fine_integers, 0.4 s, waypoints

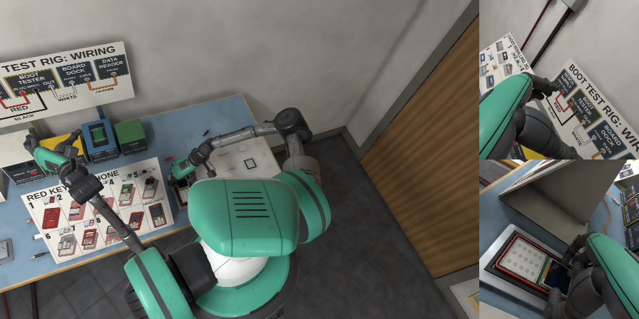R 426 -77 12, -4 3 -100, 22 98 2, 23, tips 16 20 107, 17 72 108, 7 45 63, -10 43 56, -22 41 51. L 541 239 460, 86 -44 -27, -47 -88 -4, 96, tips 15 12 123, 21 -106 124, 4 -106 125, -13 -107 122, -28 -104 102. Base. Camera -147 215 1326, 36 -36 -86, -56 -82 11
42618,-7733,1157,-3420,-30839,-399,2313,1633,2033,10681,1662,7215,10832,657,4477,6300,-986,4297,5589,-2167,4111,5081,54079,23925,45985,22342,-5873,17186,9600,1507,1197,12309,2112,-10564,12424,398,-10618,12530,-1256,-10691,12154,-2814,-10438,10222,0,0,0

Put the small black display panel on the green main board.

42617,-7743,1165,-3416,-30841,-401,2709,1487,1711,10686,1563,7526,10836,657,4427,6364,-998,4322,5578,-2092,4034,5150,54071,23901,45991,22343,-5875,17186,9600,1505,1195,12310,2112,-10562,12425,398,-10616,12531,-1257,-10692,12153,-2815,-10436,10223,1,-1,2
